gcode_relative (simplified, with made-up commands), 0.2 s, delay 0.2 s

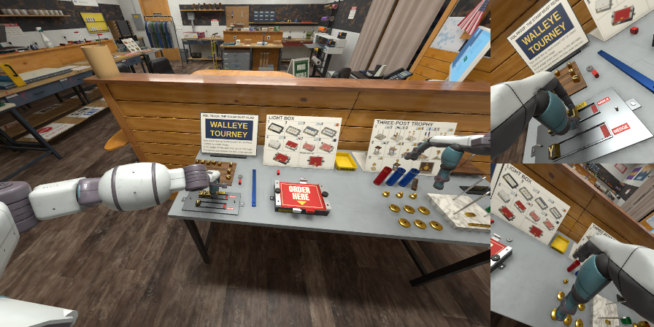R 620 -559 292, 0 0 -100, 100 0 0, 119, tips 21 -14 152, 30 130 154, 6 130 155. L 616 216 47, -1 0 -100, -100 -7 1, 8, tips 21 -38 153, 24 -76 155, 9 -55 79. Base. Head 7 42. Camera 134 10 688, 74 9 -67, 12 -99 0

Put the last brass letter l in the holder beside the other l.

T2 G91 G1 X0.7 Y0.5 Z-3.6 A0.0 B0.0 C0.0 S0.0
